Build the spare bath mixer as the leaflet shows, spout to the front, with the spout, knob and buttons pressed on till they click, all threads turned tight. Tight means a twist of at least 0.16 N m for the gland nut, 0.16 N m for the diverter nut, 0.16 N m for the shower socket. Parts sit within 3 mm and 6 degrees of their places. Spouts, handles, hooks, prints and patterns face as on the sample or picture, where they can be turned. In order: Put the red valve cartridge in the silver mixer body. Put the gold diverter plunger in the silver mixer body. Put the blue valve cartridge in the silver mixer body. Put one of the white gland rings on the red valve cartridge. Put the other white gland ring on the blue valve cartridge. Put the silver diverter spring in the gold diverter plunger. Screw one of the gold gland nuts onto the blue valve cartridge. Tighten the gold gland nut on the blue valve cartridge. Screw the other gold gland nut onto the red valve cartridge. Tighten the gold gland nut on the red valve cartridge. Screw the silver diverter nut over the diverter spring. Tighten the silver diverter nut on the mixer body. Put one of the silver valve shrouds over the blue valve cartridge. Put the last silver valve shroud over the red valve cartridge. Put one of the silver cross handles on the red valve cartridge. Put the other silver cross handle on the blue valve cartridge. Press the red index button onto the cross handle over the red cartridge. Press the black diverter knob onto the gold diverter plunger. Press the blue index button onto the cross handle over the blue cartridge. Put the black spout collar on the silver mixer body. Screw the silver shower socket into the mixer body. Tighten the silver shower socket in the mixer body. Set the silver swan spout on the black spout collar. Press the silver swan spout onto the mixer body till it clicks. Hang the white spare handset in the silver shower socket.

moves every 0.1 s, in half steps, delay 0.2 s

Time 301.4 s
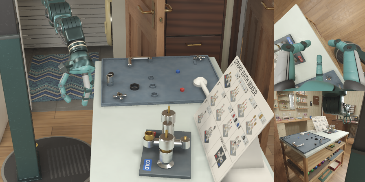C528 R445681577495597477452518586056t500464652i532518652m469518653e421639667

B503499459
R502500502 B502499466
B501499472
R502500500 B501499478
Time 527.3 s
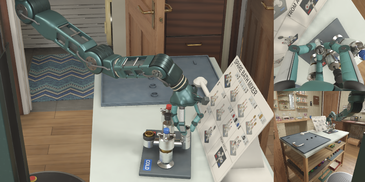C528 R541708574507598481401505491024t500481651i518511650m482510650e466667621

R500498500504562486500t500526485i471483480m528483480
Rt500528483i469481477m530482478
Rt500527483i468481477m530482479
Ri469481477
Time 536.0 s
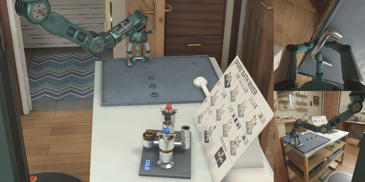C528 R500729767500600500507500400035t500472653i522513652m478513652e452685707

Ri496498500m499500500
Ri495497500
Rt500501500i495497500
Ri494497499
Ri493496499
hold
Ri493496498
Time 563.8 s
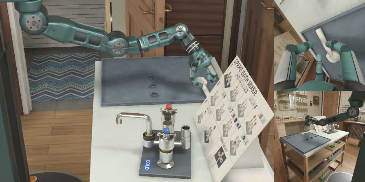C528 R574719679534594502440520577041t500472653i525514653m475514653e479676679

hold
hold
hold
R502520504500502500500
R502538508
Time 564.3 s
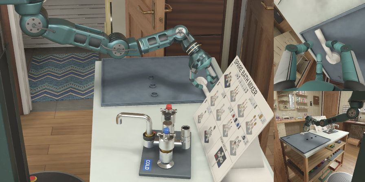C528 R574719679534594502440520577041t500472653i525514653m475514653e479676679

R502538508500502500500
R502528504
R500514500
hold
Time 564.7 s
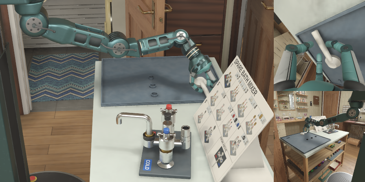C528 R575726680534594502441520578041t500472653i525514653m475514653e480674680

hold
hold
R500502500502502500500t500506500i495497500m505497500
R500504500
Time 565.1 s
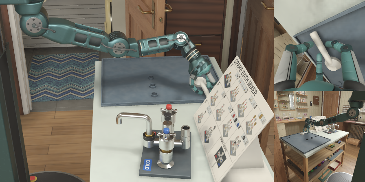C528 R574727680534594502441520578041t500472653i525514653m475514653e480675680

R500504500t500506500
R500504500t500506500i495497500m505497500
R502504500t500506500m505497500
R500506500498498500500t500501500i500500499m505497500
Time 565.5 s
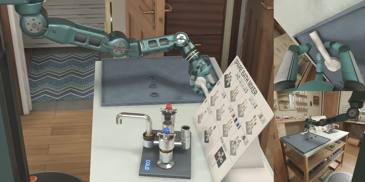C528 R574728680534594502442519579029t500478653i521512652m479512653e480675680

R488506504i500500499m506497499
R474506507t500499499m506496499
R464506509500500500500m506496499
R458506511i500500501m507496499
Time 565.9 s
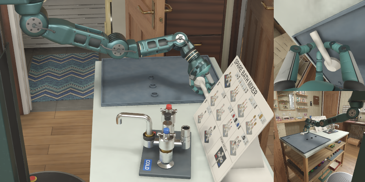C528 R572728681535594502441520578026t500480653i521512652m483510654e477680680

R458506511m507496499
R460506511m508496498
R466508509m508495498
R470508509i500500499m509495498
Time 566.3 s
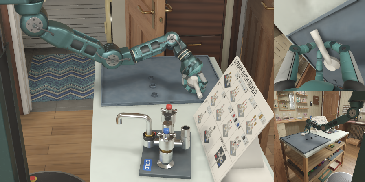C528 R565728683535594502442521578025t500480652i522512653m485509655e471690681

R478508507m509495498
R486508502m509495497
Rt500503499i494496498m508495495
Rt500508496i487493495m514492491
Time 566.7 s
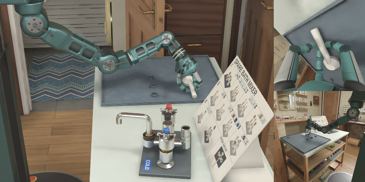C528 R561728684535594502441521578023t500480652i523513653m489507655e468694681

R496508500t500513494i481489492m519489487
Ri481489491m520489487
Rt500505498
Ri486492494m514492491
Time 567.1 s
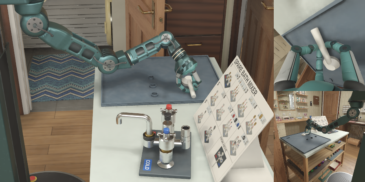C528 R560728684535594502441520578014t500490648i522513652m490506653e468694681

R500504500500500502500t500499500i495497499m505497498
R500500500500502502500i501500500m499500500
R500500500t500498500m499501500
R500500500500498500500t500497501i501501500m499501500
R500500500500498500500t500496501i502501500m499501500
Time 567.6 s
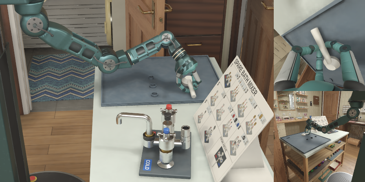C528 R561728684534594502442520579017t500490648i524514653m489507654e469693681

R500498500500500500500t500493501i505503500m494503499
R500480500t500485503i511507500m484509498
R500464500500498500500t500479503i517510499m477514497
R498462506498490504500t500477503i516509500m479512499
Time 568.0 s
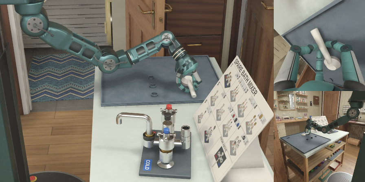C528 R561727684534594502441520579023t500485649i525515652m486508654e469693681

R495472516496480512500t500481501i512507500m485509500
R493476538493468520500t500489501i505503501
R494482560491458526500i501500500
R496486572491452528500i497499500
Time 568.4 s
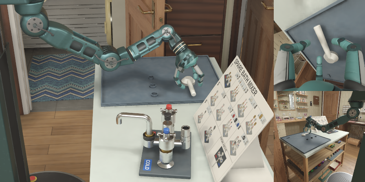C528 R560720687528596503433517572075t500457652i544525652m462522652e472689683

R496490572491452526500t500499500i496498500
R498492556493458522500i496498500
R499496538495468518500
R501506518496482510500
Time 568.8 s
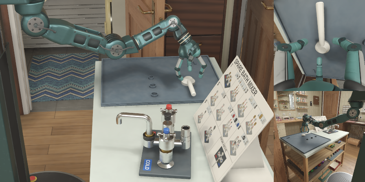C528 R558718701507600502410506543076t500454653i542524653m460523652e477675689

R500514506498492504500
R500514500
R502508500
hold
